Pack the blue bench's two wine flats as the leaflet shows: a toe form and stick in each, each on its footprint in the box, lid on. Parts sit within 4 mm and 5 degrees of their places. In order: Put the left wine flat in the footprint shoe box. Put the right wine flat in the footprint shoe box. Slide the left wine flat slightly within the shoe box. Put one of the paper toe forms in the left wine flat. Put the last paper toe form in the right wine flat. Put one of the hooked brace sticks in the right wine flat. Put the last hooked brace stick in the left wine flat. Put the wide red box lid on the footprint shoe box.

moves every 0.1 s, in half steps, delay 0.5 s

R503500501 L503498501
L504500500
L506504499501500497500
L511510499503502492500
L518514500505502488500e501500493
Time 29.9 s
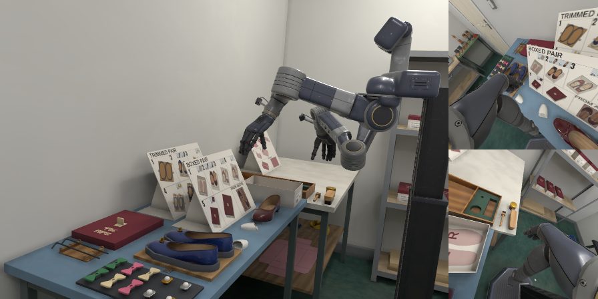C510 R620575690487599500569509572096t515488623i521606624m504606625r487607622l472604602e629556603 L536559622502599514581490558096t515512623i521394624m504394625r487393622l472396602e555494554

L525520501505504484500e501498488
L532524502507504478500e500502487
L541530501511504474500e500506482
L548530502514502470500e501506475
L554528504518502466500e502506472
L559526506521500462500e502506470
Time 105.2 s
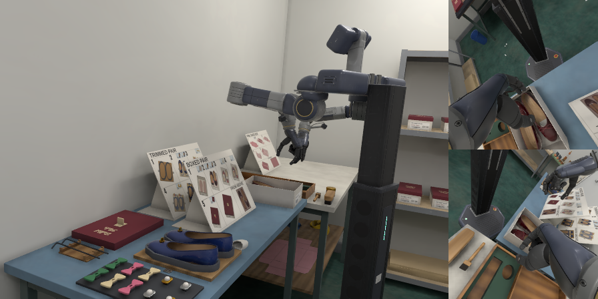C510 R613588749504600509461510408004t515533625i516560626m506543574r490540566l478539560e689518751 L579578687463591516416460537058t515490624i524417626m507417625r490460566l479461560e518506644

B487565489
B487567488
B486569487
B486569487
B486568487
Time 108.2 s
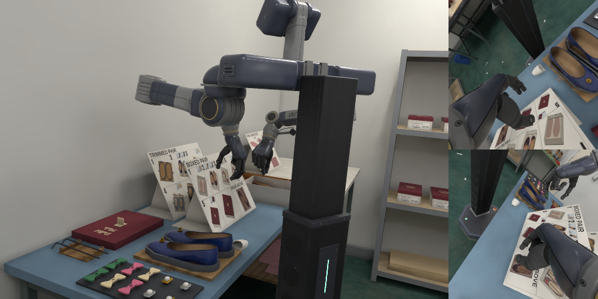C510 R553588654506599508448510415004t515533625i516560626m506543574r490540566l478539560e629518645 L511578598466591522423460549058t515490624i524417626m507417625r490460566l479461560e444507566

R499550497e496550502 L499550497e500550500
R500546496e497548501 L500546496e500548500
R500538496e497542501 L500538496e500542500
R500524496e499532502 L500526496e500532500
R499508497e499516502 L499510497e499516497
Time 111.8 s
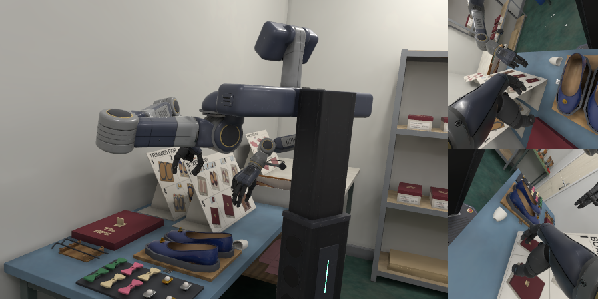C510 R528610607482598509446498416061t515509625i524586626m506585626r490540565l479539559e622543648 L472573569478596518417491445058t515490624i524417626m507417625r490460566l479461560e443530477

R509524450e498564471 L465476470500478496500e502540513
R508514475e500530484 L485486486499490497500e496512507
R504504493e500508496
L502500501499500502500
hold
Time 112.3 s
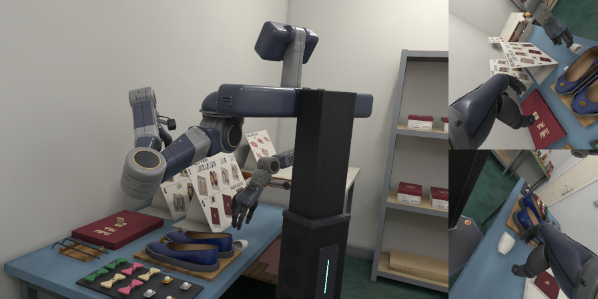C510 R528621577481598506446495416061t515509625i524585626m506585626r490540566l479539560e608559649 L451563552477596513451500413058t515490624i524417626m507417625r490460566l479461560e462551461

hold
hold
L504498500
hold
L504498500
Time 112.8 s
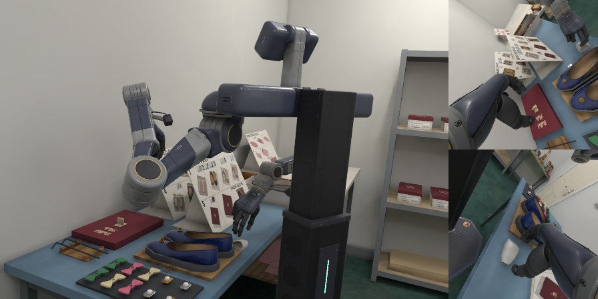C510 R529624573480598507446494416061t515509625i524585626m506585626r490540566l479539560e608568645 L447561549477597512457501410058t515490624i524417626m507417625r490460566l479461560e462556462

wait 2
R503516499
R503534502
R503540502
R503538499
R503532499
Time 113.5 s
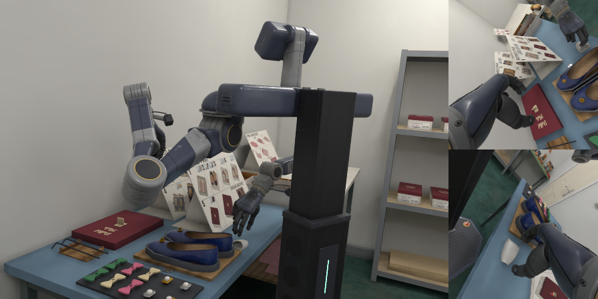C510 R529624573480598507446494416061t515509625i524585626m506585626r490540566l479539560e608568645 L448561549477597512457501410058t515490624i524417626m507417625r490460566l479461560e462556462

R503522499
R503510499
hold
hold
Rt501504500i500497500m500496500
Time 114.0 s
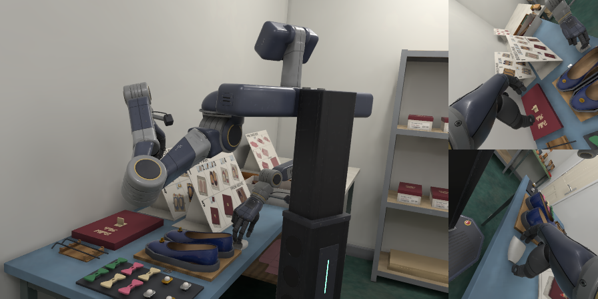C510 R529632573480598507446494416061t515509625i524585626m506585626r490540566l479539560e608570644 L448561549477597512457501410058t515490624i524417626m507417625r490460566l479461560e462556462

Ri500496500m500495500
Rm500495500
Rt501505500i500496500m500495500
R501502498i500495500m500495500
Rm500494500
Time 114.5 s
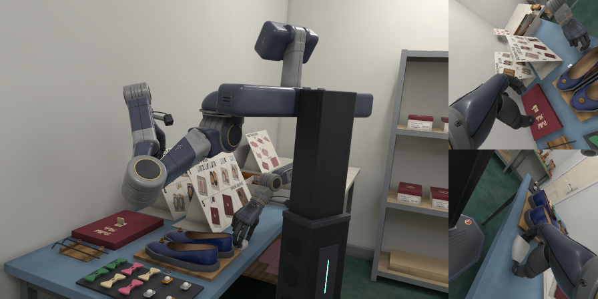C510 R529634573480598507446495416061t514509625i524585626m506585626r490540566l479539560e608570643 L448561549477597512457501410058t515490624i524417626m507417625r490460566l479461560e462556462

Rt500505500i500495500m500494500
Ri500494500m500494500
R502502501t501500500m500500499
Ri500494500
Rt501504500i500498500m500497499
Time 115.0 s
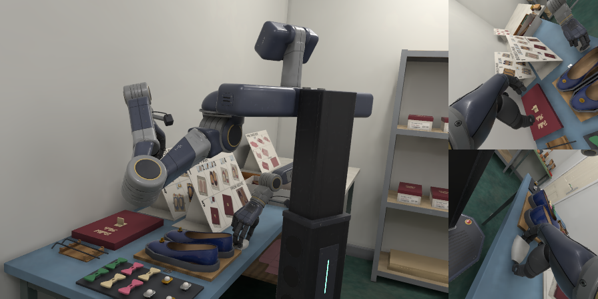C510 R529634573480598507446495416054t515511624i524580626m506579626r490540566l479539560e608570643 L448561549477597512457501410058t515490624i524417626m507417625r490460566l479461560e462556462

Rt500506499i500499499m500495499r500501498l500500498
R503498502r500500497
R503480502t500506500l501500497
R503456499i500497500r500500497
R501440498
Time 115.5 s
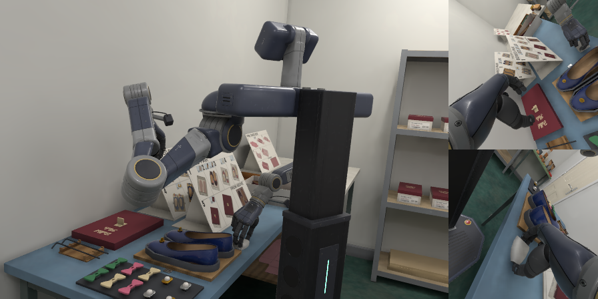C510 R529634573479598506446494416049t515511624i524575626m506575625r490540566l479539560e608570643 L448561549477597512457501410058t515490624i524417626m507417625r490460566l479461560e462556462

R501434498t500504500i500496500m500498500l500501498
R503432499
R505436508500504500500e506478510
R513444540499516502500e551464500
R522454576499530502500e594440491
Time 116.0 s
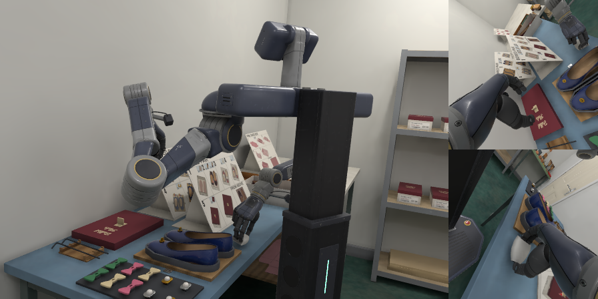C510 R529628573479598507446494416044t515514624i524575625m507571625r490540562l479539556e608569644 L448561549477597512457501410058t515490624i524417626m507417625r490460566l479461560e462556462

R530466599499536502500e614418480 L504498500
R534476611499536502500e614406465
R536482616499534502500e599404454
R532486619498532503500e585420446
R532490619498532503500
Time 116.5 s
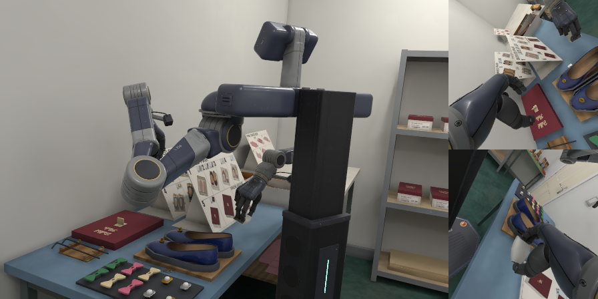C510 R530611579480598508439494421044t514514625i524574625m507571625r490540561l479540555e612561647 L448561549477597512457501410058t515490624i524417626m507417625r490460566l479461560e462556462

R533492617499532502500
R533492617501530503500
R535494618500530504500
R535496618500530504500e526516464
R535496618501530503500e511510481
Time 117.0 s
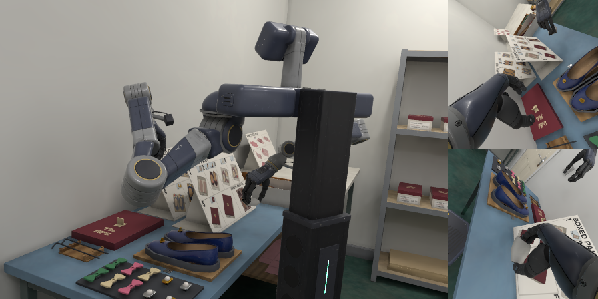C510 R539606611481597513417491445044t514514625i524574625m507570625r490540561l479540555e640538636 L448561550477597512457501410058t515490624i524417626m507417625r490460566l479461560e462556463

R533498617501528503500t501505500r500501499e506516490
R533500617500528504500e499522497
R533500617500528504500e495520504
R534500615500526504500e487518513
R533502617502526504500
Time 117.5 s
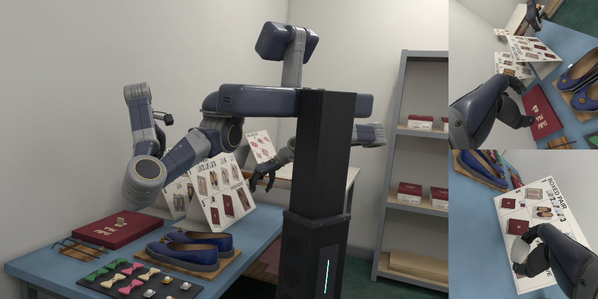C510 R549604644482597517405487471044t514514625i524574625m507570625r490540561l479540555e652538622 L448560550477597512457501410058t515490624i524417626m507417625r490460566l479461560e462556463

R533502617502526504500
R533504617501526505500e474520529
R534504615501526505500e469518533
R534506615502526504500e465516535
R533506617502524504500e458516540
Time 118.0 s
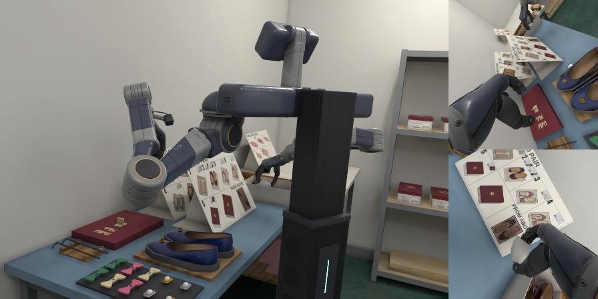C510 R558604677483596521401483496044t515514625i524574625m507570625r490541560l479540555e652544622 L448561550477597512457501410058t515490624i524417626m507417625r490460566l479461560e462556463

R530508613501522505500e449520542
R529510603501520505500e447514543
R524510582501516503500e452510534
R516506556502512501500
R507502527
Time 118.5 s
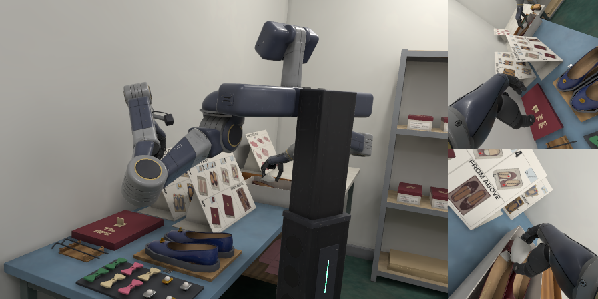C510 R567606709484596525404479520044t515514625i524574625m507570625r490541560l479540555e644549630 L448561550477597512457501410058t515490624i524417626m507417625r490460566l479461560e462556462

hold
hold
hold
hold
hold
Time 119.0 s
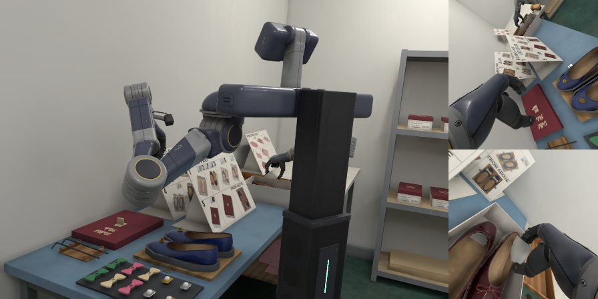C510 R573609732485595527409476534044t515514625i524574625m507570625r490541560l479540555e631553640 L448561550477597512457501410058t515490624i524417626m507417625r490460566l479461560e462556462

R499498497
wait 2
R499522495503494499500
R497546493504488500500
R496562495503492502500
R498566499
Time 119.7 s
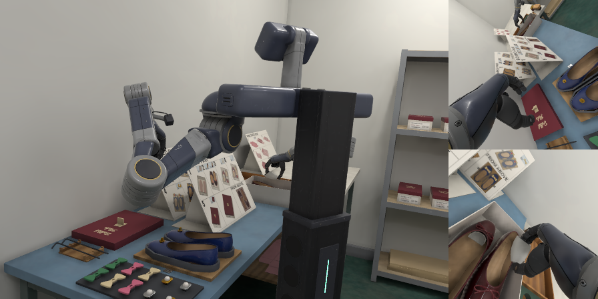C510 R573609732485595528409476534044t515514625i524574625m507570625r490541560l479540555e631553641 L448561550477597512457501410058t515490624i524417626m507417625r490460566l479461560e462556462

R501562498e470528503
R502552497e475518506
R502536497e482514503
R499522497
R499510497
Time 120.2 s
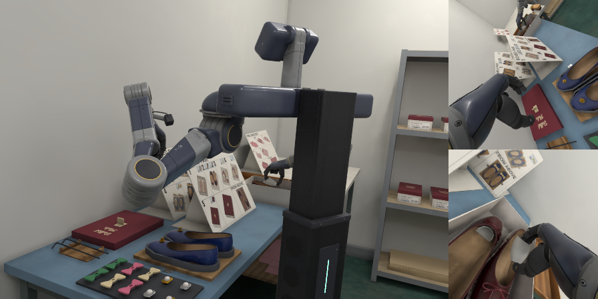C510 R572619732483594529408474528044t515514625i524574625m507570625r490541560l479540555e627559640 L448561550477597512457501410058t515490624i524417626m507417625r490460566l479461560e462556462

hold
hold
Rt500504500i500498500
Rt500501500i500499500m500499500
Rt500499500i500501500m500501500
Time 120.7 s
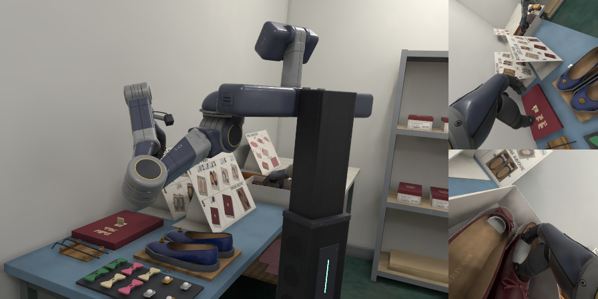C510 R573630732483594529408474529043t515514625i524574625m507570625r490541560l479540555e621565641 L448561550477597512457501410058t515490624i524417626m507417625r490460566l479461560e462556462

Rt500498500i500502500m500503500
Rt500497500i500504500m500504500
Rt500496500i500505500m500505500
Rt500494500i500509500m500510500r500500502l500500502
Rt501495499i500506500m500509500r500498503l500499503
Rt501495499r500498503l500498503
Rr500499503l500499503
Rt501498500
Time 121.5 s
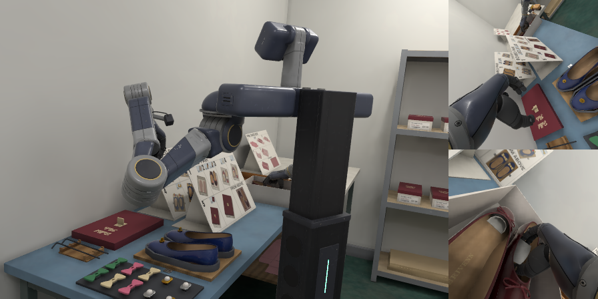C510 R573630732483594529408475529047t514512625i524575626m507572625r490541560l479540555e621565641 L448561550477597512457501410058t515490624i524417626m507417625r490460566l479461560e462556462

hold
Rr499501502
hold
R501498498t501499500
R500496500496502491500
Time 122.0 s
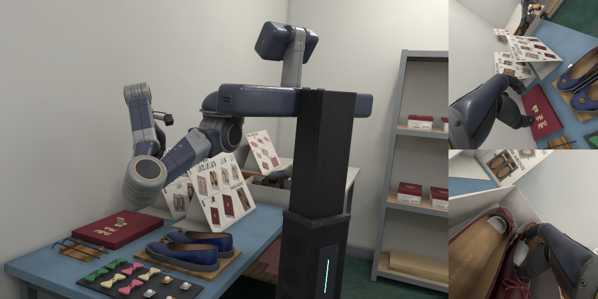C510 R572630732483594529408475529061t515507624i524584626m507583625r491540564l478539558e621565641 L448561550477597512457501410058t515490624i524417626m507417625r490460566l479461560e462556462

R498492499492506482500
R497488498492508479500t500501500
R499488497492508479500t500504500
R498488499492508479500
R497488498492508479500
R497490498492506479500t499501500
R497490498490506478500
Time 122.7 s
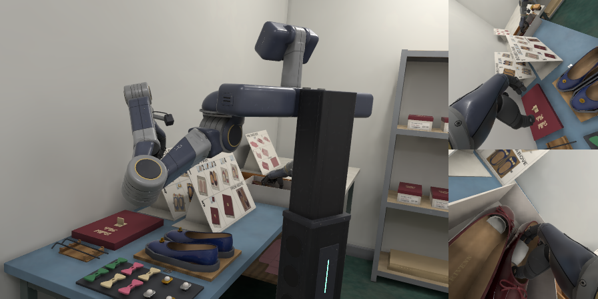C510 R573630731492596525407484532062t516506624i524584626m507583625r490541566l478539559e622562642 L448561550477597512457501410058t515490624i524417626m507417625r490460566l479461560e462556462

R498490499490508478500
R496490500492508479500
R494492499492508479500
R496492500492508479500
R497490501490508478500
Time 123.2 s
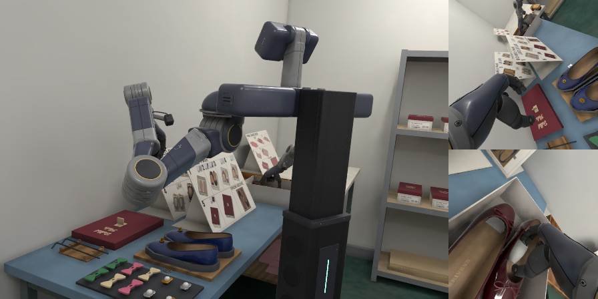C510 R573627731511598518408504538058t516510624i524584626m507583625r490541566l478539559e620552647 L448561550477597512457501410058t515490624i524417626m507417625r490460566l479461560e462556462

R498492499492506479500
R502494497494506483500
R509496493495504488500
R514498492e500492500
R518502490e512492500
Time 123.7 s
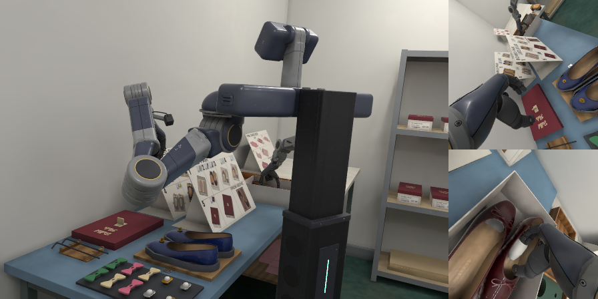C510 R572625731534594506415528544058t515510624i524584626m507583625r490541566l478539559e610545652 L448561550477597512457501410058t515490624i524417626m507417625r490460566l479461560e462556462

hold
hold
R501498498
hold
hold
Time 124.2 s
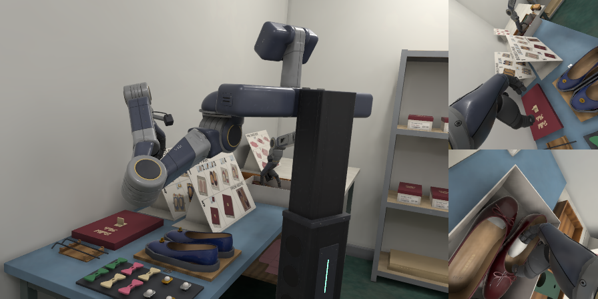C510 R574624730545589501420540546058t515510624i524584626m507583625r490541566l478539559e603542654 L448561550477597512457501410058t515490624i524417626m507417625r490460566l479461560e462556462

R508498495500504500500
R514500492500506500500
R518502492500506500500
R516502493500506500500
R516500493
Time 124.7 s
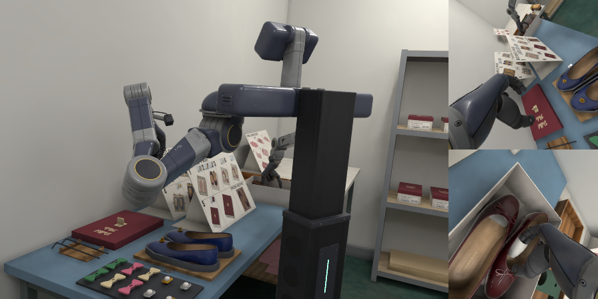C510 R575625730545589501420540545058t515510624i524584626m507583625r490541566l478539559e605542654 L448561550477597512457501410058t515490624i524417626m507417625r490460566l479461560e462556462

R517500491500504500500
R517502491
R516502493500502500500
R509500493
hold
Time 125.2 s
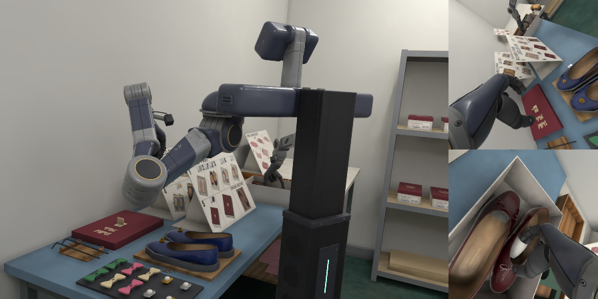C510 R579625728545589498423540549058t515510624i524584626m507583625r490541566l478539559e608541653 L448561550477597512457501410058t515490624i524417626m507417625r490460566l479461560e462556462

R501498498
hold
hold
R506500494500498500500
R512500491
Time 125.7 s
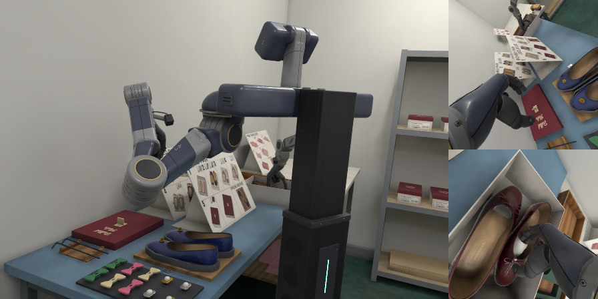C510 R582626727545589498424540551058t515510624i524584626m507583625r490541566l478539559e611541652 L448561550477597512457501410058t515490624i524417626m507417625r490460566l479461560e462556462

R518500490500498500500
R517500491500496500500
R517498491
R514498492
R509500493
hold
R501498498
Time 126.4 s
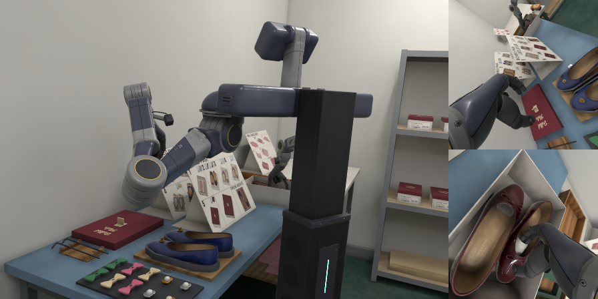C510 R584626726545589498423540550058t515510624i524584626m507583625r490541566l478539559e614540651 L448561550477597512457501410058t515490624i524417626m507417625r490460566l479461560e462556462

R501498498
hold
R501498498500498500500
R500498500500494500500
R500498500500490500500
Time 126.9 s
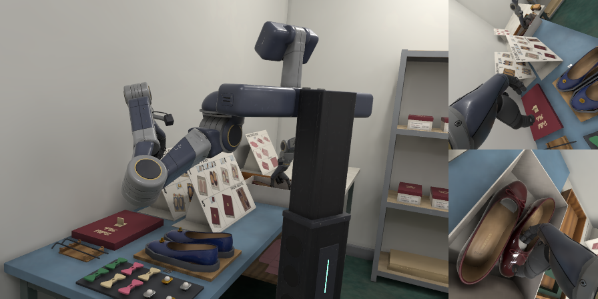C510 R587626724545589499422540549058t515510624i524584626m507583625r490541566l478539559e617540650 L448561550477597512457501410058t515490624i524417626m507417625r490460566l479461560e462556462

R500498500500488500500
R501498498502488501500e499496502
R505500496502492501500
R510498494
R511500493
R510498494
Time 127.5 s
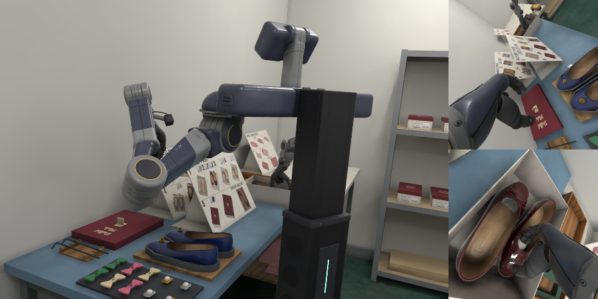C510 R587626725545589500420540545058t515510624i524584626m507583625r490541566l478539559e617541650 L448561550477597512457501410058t515490624i524417626m507417625r490460566l479461560e462556462

R508498495
R504498498
hold
hold
R498500499500498500500
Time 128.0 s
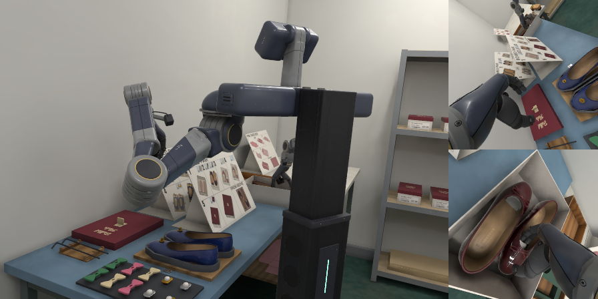C510 R589626724545589504418539541058t515510624i524584626m507583625r490541566l478539559e618540650 L448561550477597512457501410058t515490624i524417626m507417625r490460566l479461560e463556462

R497500498500496500500
hold
R500498496500498500500
R503498495
R507498497
R509500496
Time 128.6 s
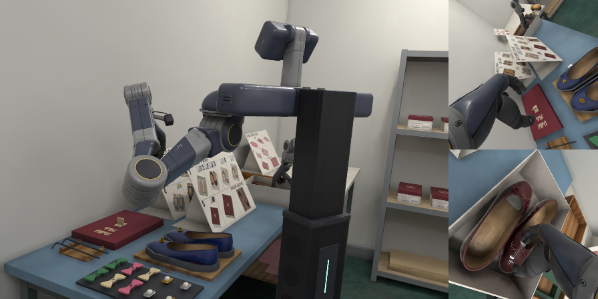C510 R589626724545589504417539540058t515510624i524584626m507583625r490541566l478539559e619540650 L448561550477597512457501410058t515490624i524417626m507417625r490460566l479461560e462556462

R512500495
R512498495
R511498497
R508498498
R507500497
